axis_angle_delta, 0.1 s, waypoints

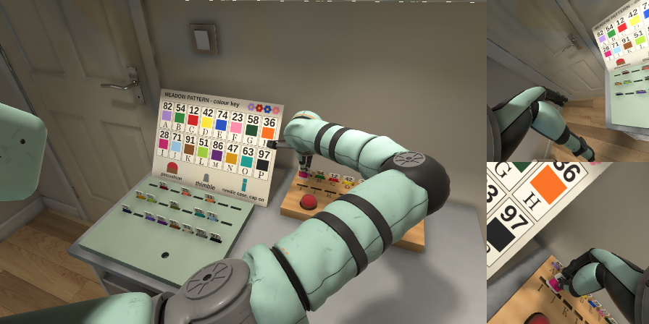R 565 -508 113, -1 0 -100, 83 -56 -1, 0, tips 13 35 104, 19 44 105, 5 43 104. L 447 123 344, 0 1 -100, -98 -19 0, 81, tips 13 10 103, 18 -89 104, 3 -90 105. Base. Camera -72 -242 639, 80 -12 -59, -18 -98 -5

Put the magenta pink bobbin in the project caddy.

right position: 1.7 -0.7 -0.7; rotation: 0.12 -0.47 0.87 0.5; thumb: 0.2 1.6 -0.7; index: -0.1 -0.8 -0.4; middle: 0.0 -0.8 -0.4
left position: 0.0 0.0 0.0; rotation: -0.20 0.38 -0.90 0.8
base: 0.0 0.0 0.0
